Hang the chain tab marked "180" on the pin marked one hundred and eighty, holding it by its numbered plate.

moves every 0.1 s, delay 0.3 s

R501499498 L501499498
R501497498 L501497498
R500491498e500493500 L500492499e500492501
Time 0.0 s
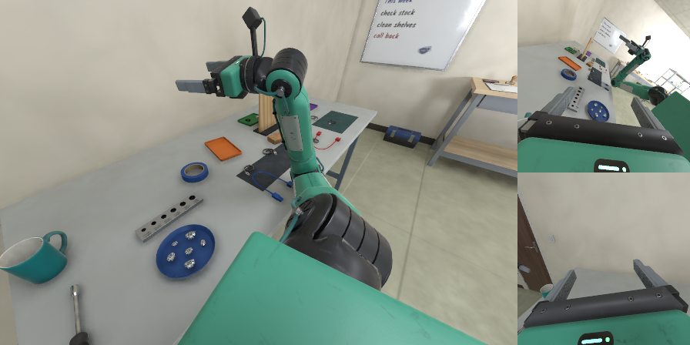C539 R465523372407507537536486592110e545604375 L382556291569510572570461439110e383613194 E439539

R500484498e499486499 L500485499e500485501
R501478498e500480500 L501478498e500479501
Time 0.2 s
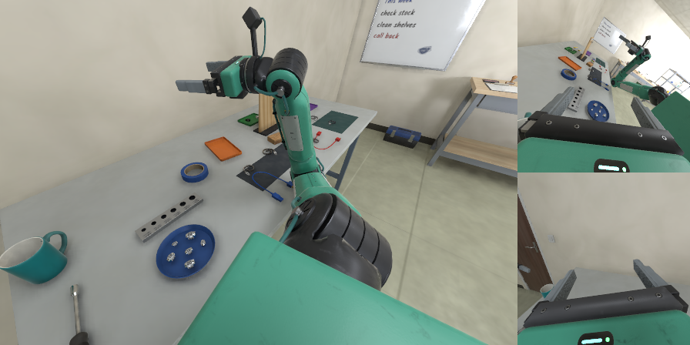C539 R465523372407507537536486592110e545603375 L382555291569510572570461439110e383612194 E439539

R501474498e501475502 L501474498e499476502
R501472498e502473502 L501472498e498475502
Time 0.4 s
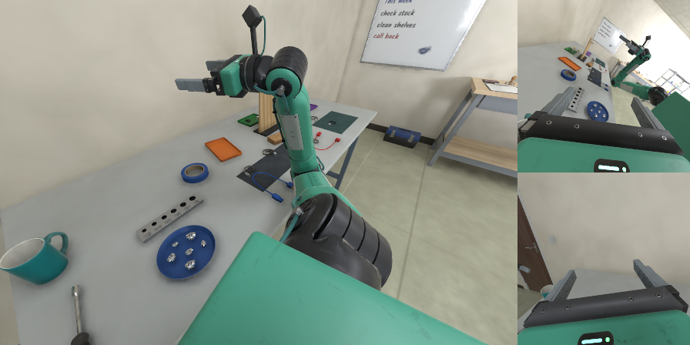C539 R465523372407507537536486592110e545603375 L382556292569510572570461439110e383612194 E439539

R500476498e500477501 L500476498e499477501
R500478499e500480500 L500478499e500479501
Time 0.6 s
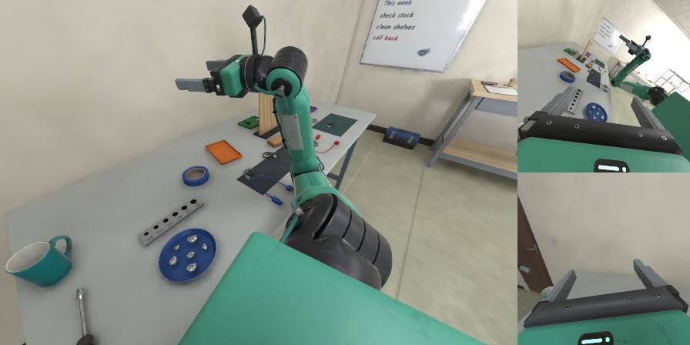C539 R465522372407507537536486592110e545602376 L382555291569510572570461439110e382612195 E439539

R501479499e500481499 L500480499e500480501
R501479498e499481499 L501479498e500479501
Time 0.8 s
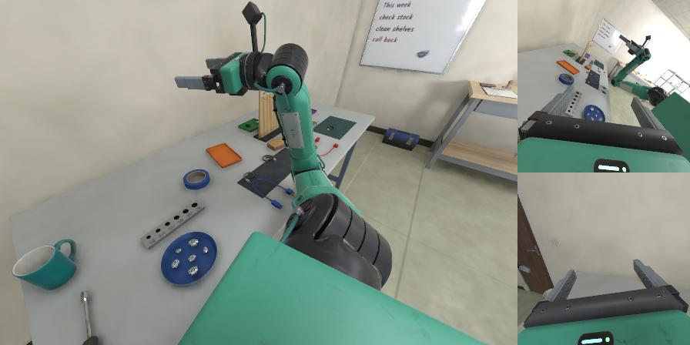C539 R465521371407507537536486592110e545601376 L382554291569510572570461439110e382612195 E439539

R501479498e499481499 L501478498e500479500
R501477498e500479500 L501477498e500478501
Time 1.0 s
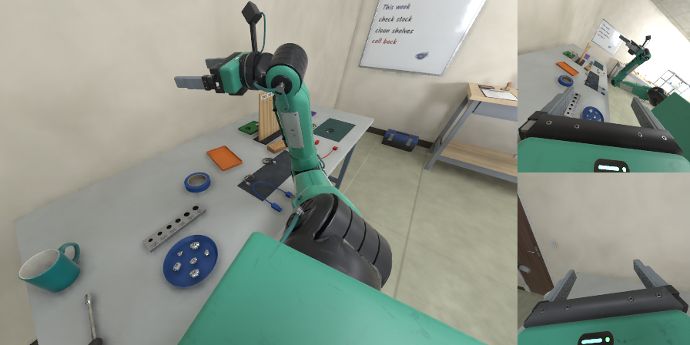C539 R465521372407507537536486592110e546601376 L382554292569510572570461439110e382611195 E439539

R501477498e500479500 L500478498e500479501
R500479498e499480500 L500479498e500480501
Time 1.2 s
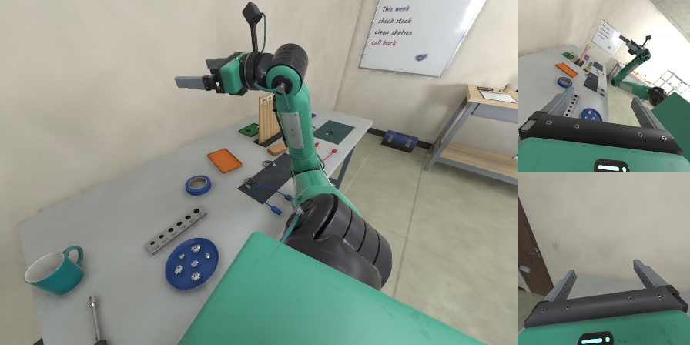C539 R465521372407507537536486592110e545602376 L382554291569510572570461439110e382612194 E439539

R500483498e499485498 L500483499e501482500
R501489498e498492496 L501489499e502487499
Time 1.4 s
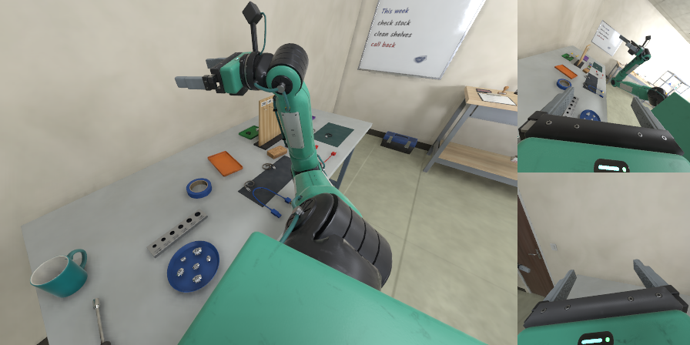C539 R465521372407507537536486592110e546601376 L382554291569510572570461439110e382612195 E439539

R501495498
hold
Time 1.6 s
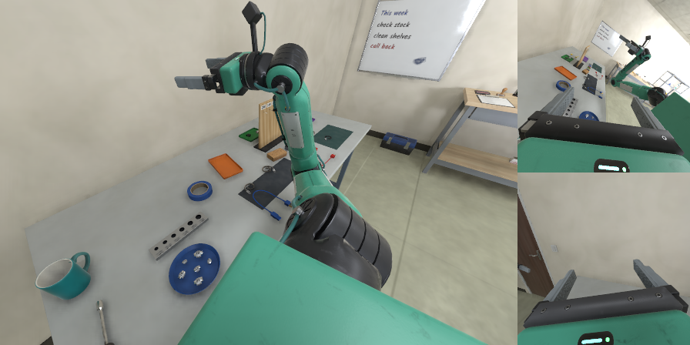C539 R465522372407507537536486592110e545602376 L382554291569510572570461439110e382612195 E439539

hold
hold
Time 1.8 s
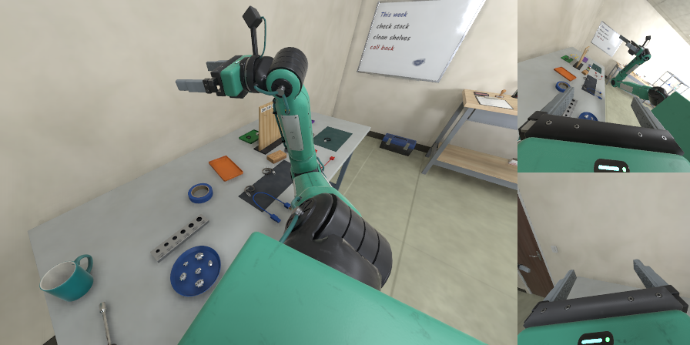C539 R465523372407507537536486592110e545604375 L382556292569510572570461439110e383613194 E439539

hold
hold
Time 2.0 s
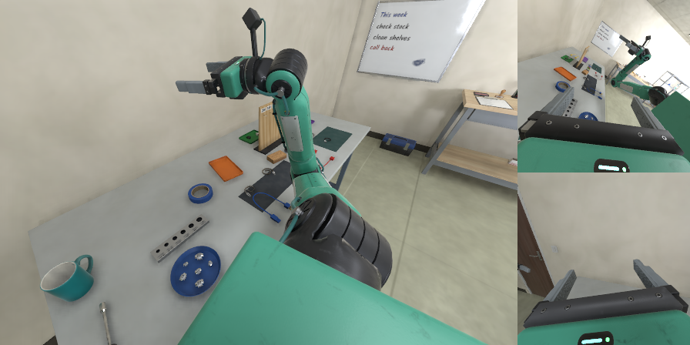C539 R465523372407507537536486592110e545604375 L382556292569511572570461439110e383612194 E439539

B499496500
B499491500
B498486499
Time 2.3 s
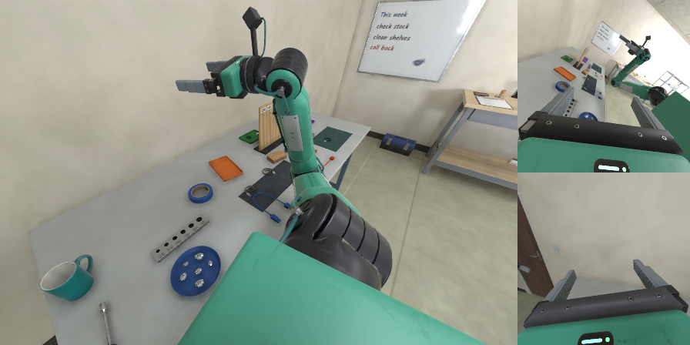C539 R465523372407507537536486592110e545604375 L382556292569510572570461439110e383612194 E439539

B497481499
B497476499
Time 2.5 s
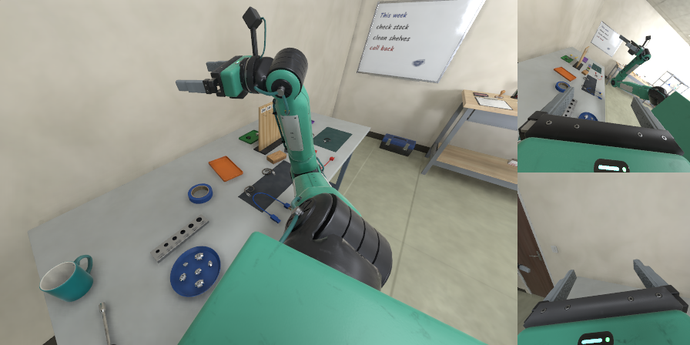C539 R465523372407507537536486592110e546604376 L382556292569510572570461439110e383612195 E439539

B496471498
B495467498
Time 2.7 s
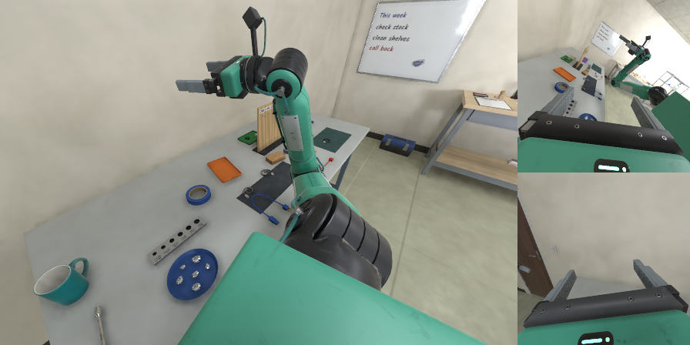C539 R465523372407507537536486592110e545604375 L382556292569510572570461439110e383612194 E439539

B494463498
B494458498
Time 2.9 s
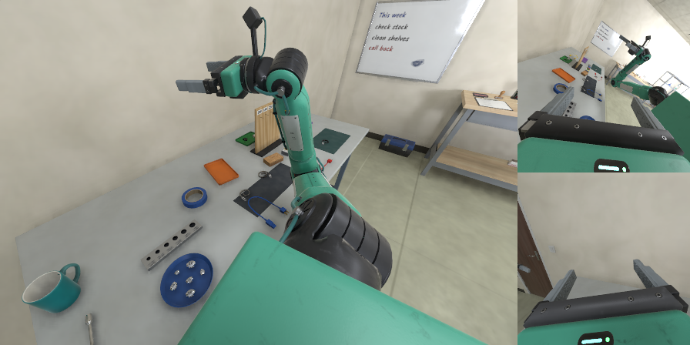C539 R465523372407507537536486592110e545604375 L382556292569510572570461439110e383612194 E439539

L501499499 B494453497
B493449497
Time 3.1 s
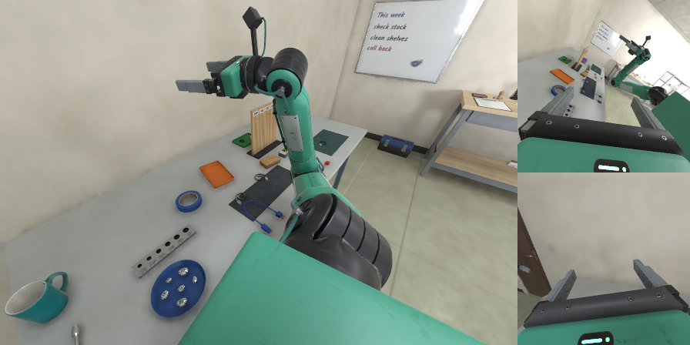C539 R465523372407507537536486592110e545604375 L382556292569510572570461439110e383612194 E439539

B492446497
B492443497
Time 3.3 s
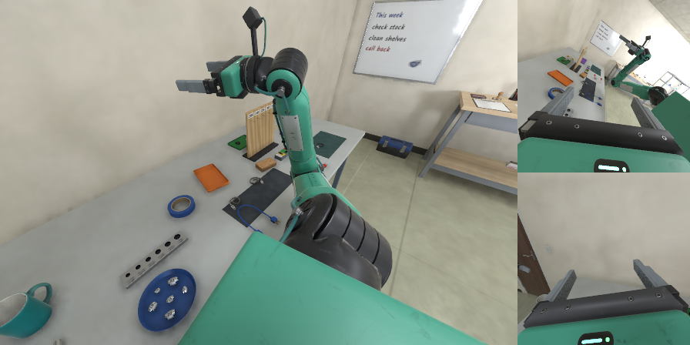C539 R465523372407507537536486592110e545604376 L382556292569510572570461439110e383612195 E439539

B491439496
B491436496
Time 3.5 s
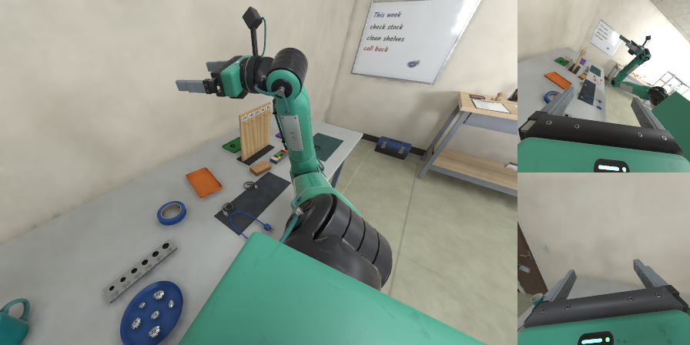C539 R465523372407507537536486592110e545604375 L382556291569510572570461439110e383612194 E439539

B491434496
B490431496
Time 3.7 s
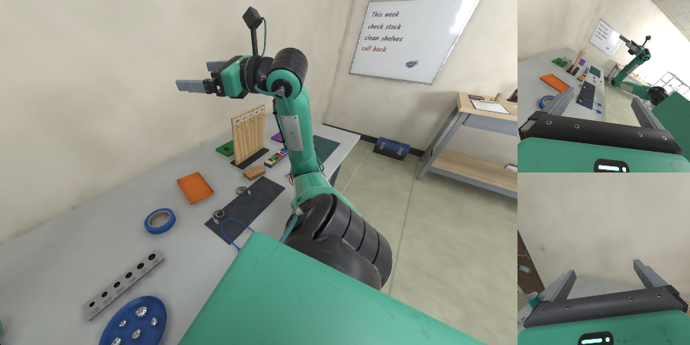C539 R465523372407507537536486592110e546604376 L382556292569510572570461439110e383612195 E439539

B489430496
B490429496
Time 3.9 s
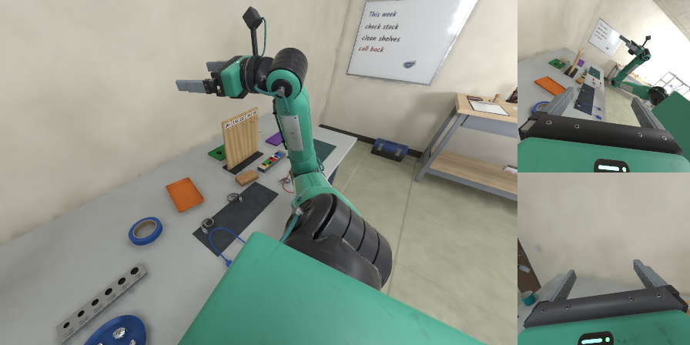C539 R465523372407507537536486592110e545604375 L382556291569510572570461439110e383612194 E439539

B490427496
B489426496
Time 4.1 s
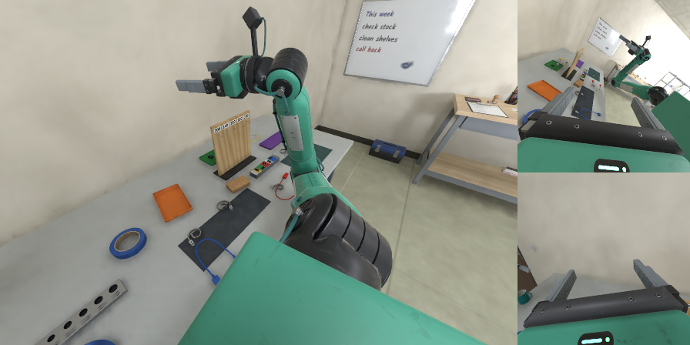C539 R465523372407507537536486592110e545604375 L382556291569510572570461439110e383612194 E439539

B489425496
B489425496
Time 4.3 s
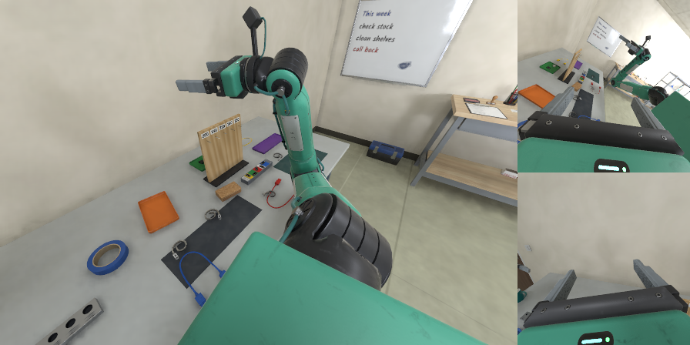C539 R465523372407507537536486592110e545604375 L382556291569510572570461439110e383612194 E439539

B489426496
B489425496
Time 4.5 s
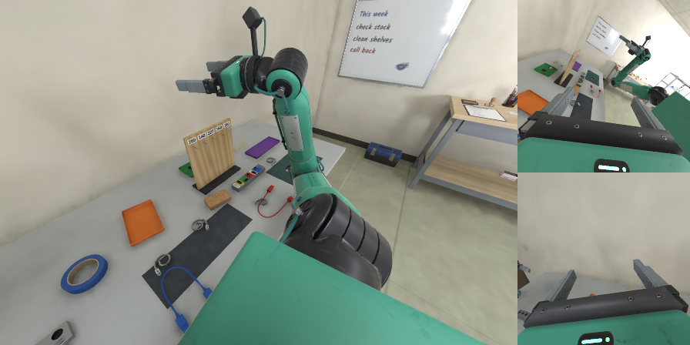C539 R465523372407507537536486592110e545604375 L382556291569510572570461439110e383612194 E439539

B490428496
B490428496
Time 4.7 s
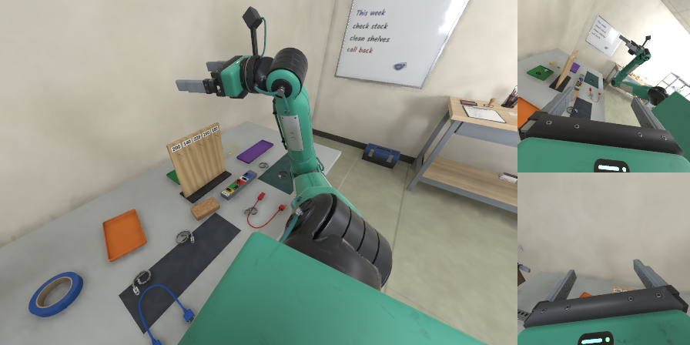C539 R465523372407507537536486592110e545604375 L382556291569510572570461439110e383612194 E439539

B490430496
B490432496
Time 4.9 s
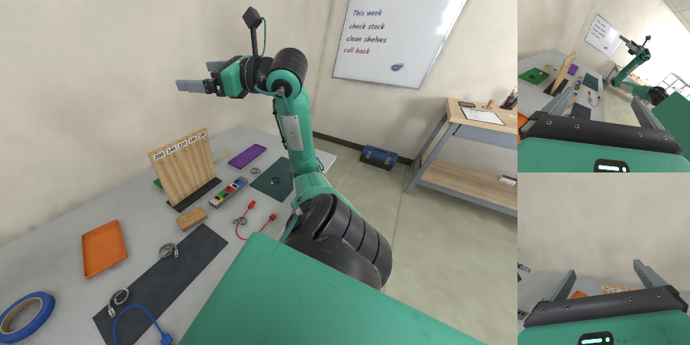C539 R465523371407507537536486592110e545603375 L382556291569511572570461439110e383612194 E439539

B490434496
B491437497
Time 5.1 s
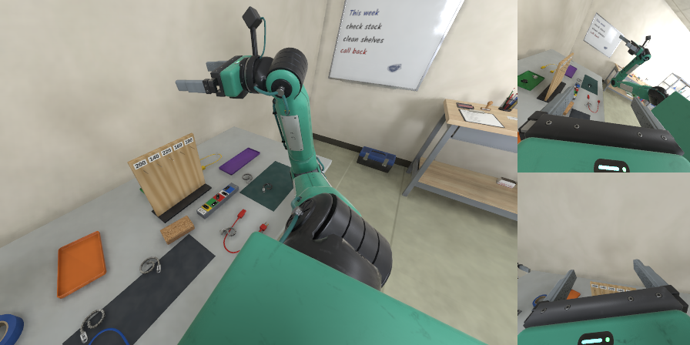C539 R465523371407507537536486592110e545603375 L382556291569511572570461439110e383612194 E439539

B491439497
B492443497
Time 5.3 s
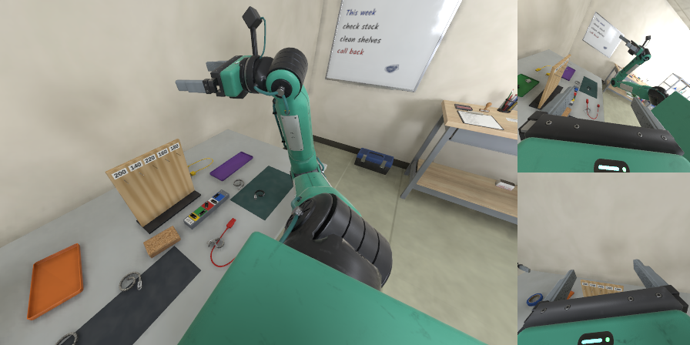C539 R465523371407507537536486592110e545603375 L382556291569511572570461439110e383612194 E439539

B493447497
B493450497
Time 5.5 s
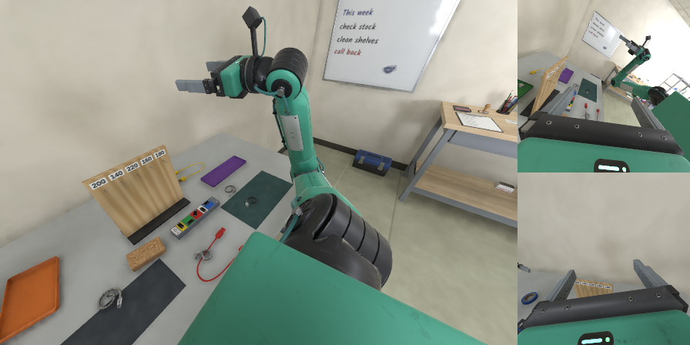C539 R465523371407507537536486592110e545603375 L381556291569511572570461439110e383612194 E439539

B493454497
B494457497
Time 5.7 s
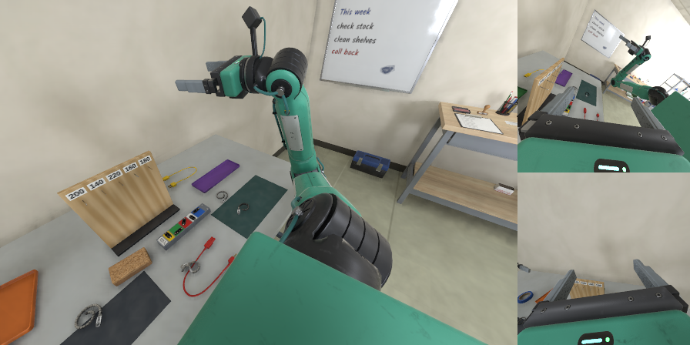C539 R465523371407507537536486592110e545603375 L381556291569511572570461439110e382612194 E439539

B495463498
B495467498
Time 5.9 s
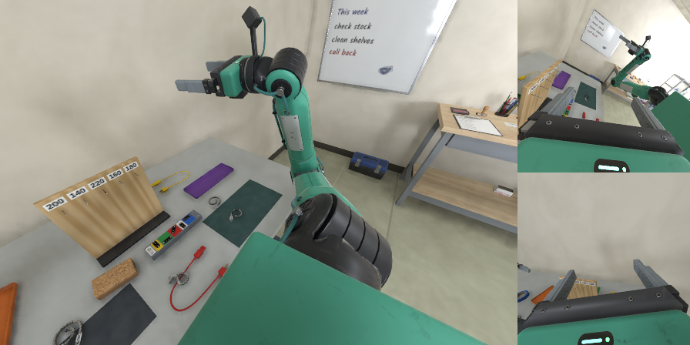C539 R465523371407507537536486592110e545603375 L381556291569510572570461439110e383612194 E439539

B496472499
B497477499
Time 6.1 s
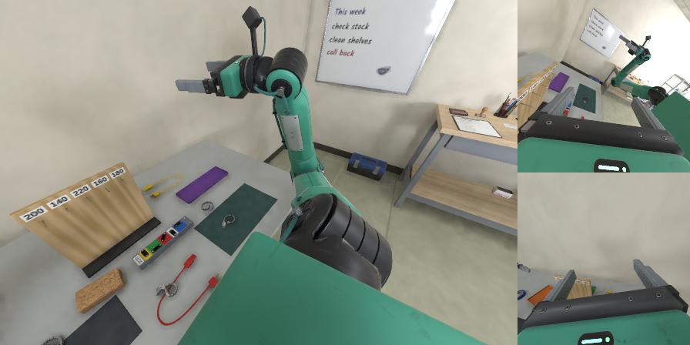C540 R465523371407507537536486592110e544603374 L381556291569511572570461439110e382612193 E439539

B497482499
B498486499
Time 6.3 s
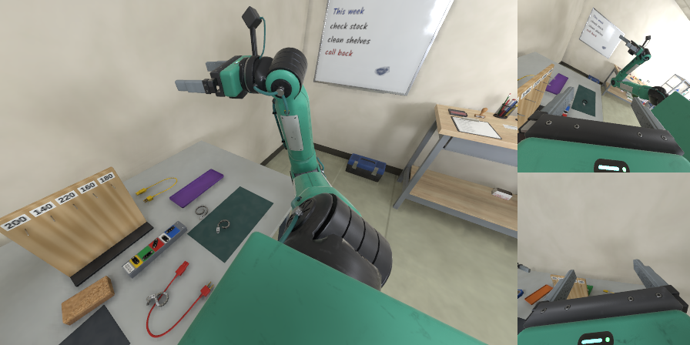C539 R465523371407507537536486592110e545603375 L381556291569511572570461439110e382612193 E439539

B499491500
hold
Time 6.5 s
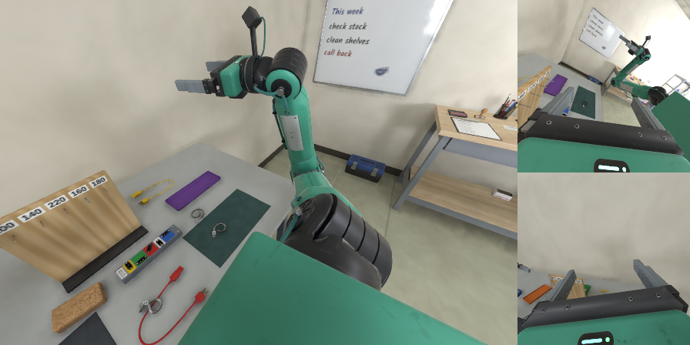C539 R465523371407507537536486592110e545603375 L381556291569511572570461439110e383612193 E439539

hold
hold
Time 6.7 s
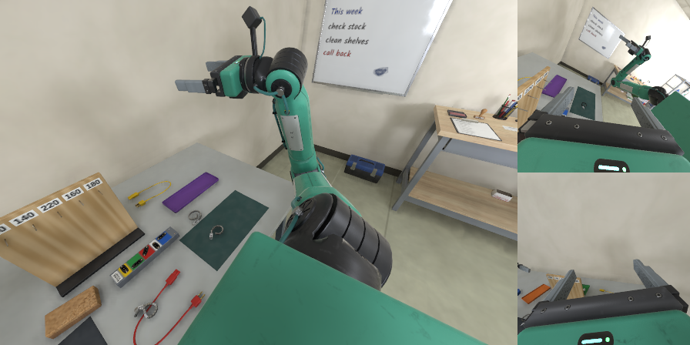C539 R465523371407507537536486592110e545603375 L381556291569511572570461439110e382612194 E439539

hold
hold
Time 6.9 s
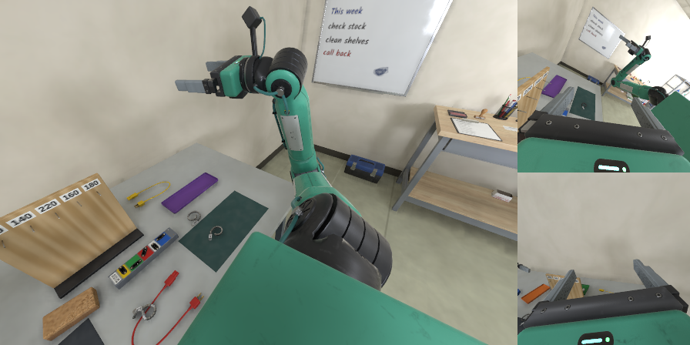C539 R465523371407507537536486592110e545603375 L381556291569510572570461439110e383612194 E439539

hold
hold
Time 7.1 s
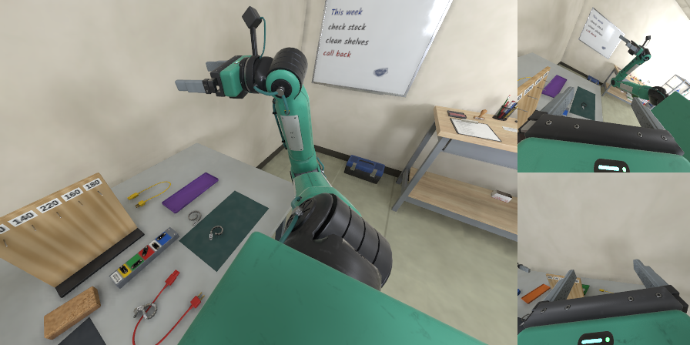C539 R465523371407507537536486592110e545603375 L382556291569510572570461439110e383612194 E439539

hold
E502500
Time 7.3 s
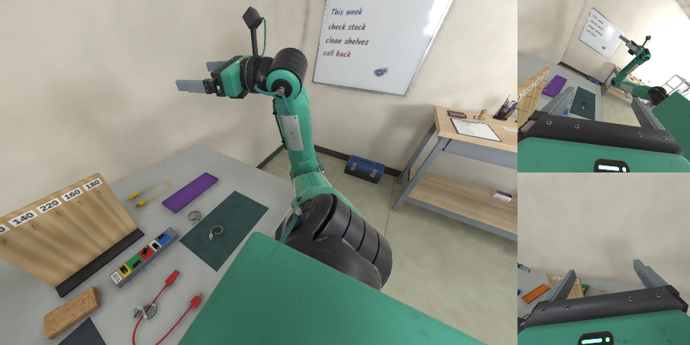C539 R465523372407507537536486592110e545604375 L382556291569511572570461439110e383612194 E439539

E516500
E543500
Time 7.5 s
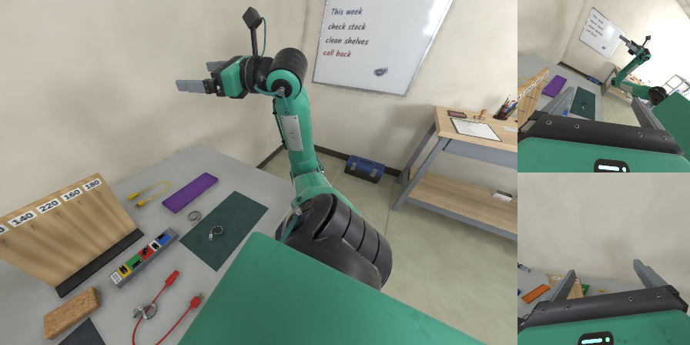C539 R465523372407507537536486592110e545604375 L382556291569510572570461439110e383612194 E439539

E576500
E608500
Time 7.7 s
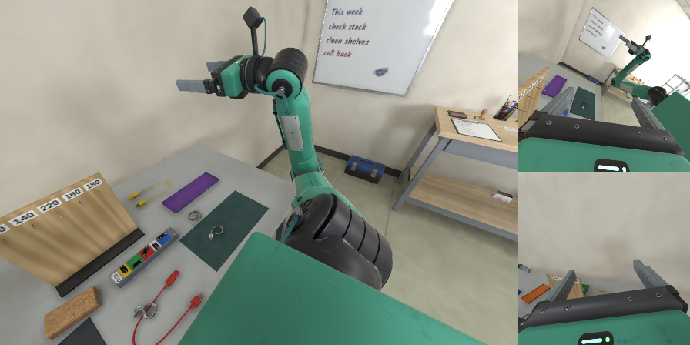C539 R467523372408507539537486592110e547603374 L383556293570510571569461438110e382612196 E440539

E632500
E645500
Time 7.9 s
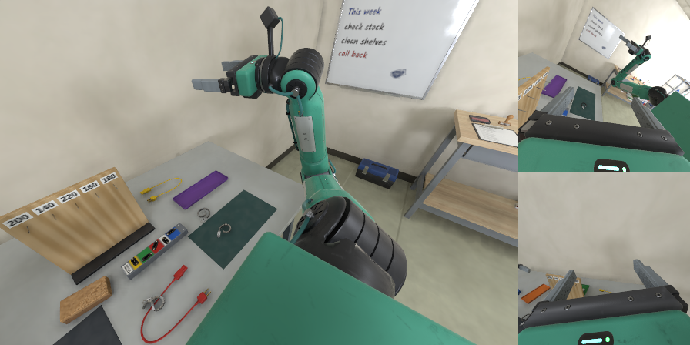C539 R486523375414507550549486586110e566604367 L392556308578510561560461430110e379612212 E448539

R500499498 E646501
E633501
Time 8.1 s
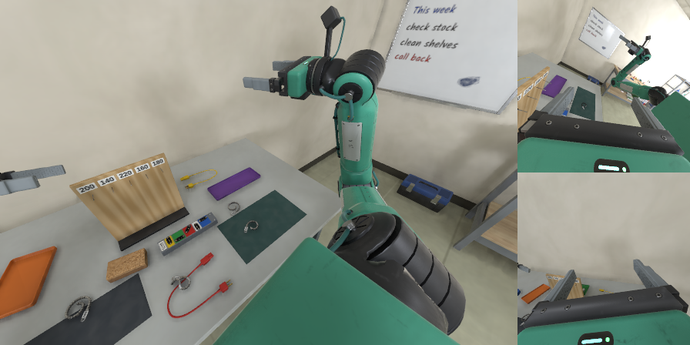C539 R525523374430507571570486570110e599603345 L416556334592510538539461417110e378612245 E463539

E609500
E576500
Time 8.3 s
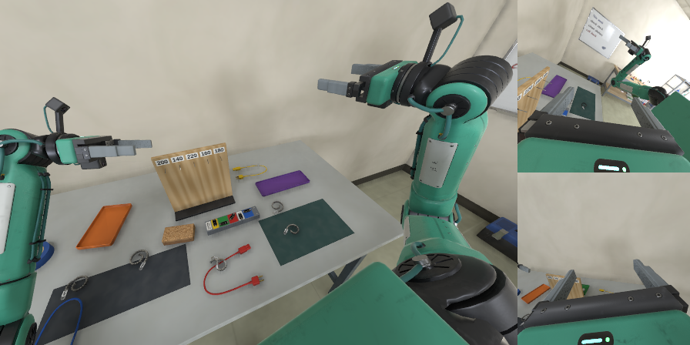C540 R569523359456507590589486544110e631604308 L454556356599510507511461408110e389612283 E481539

hold
hold
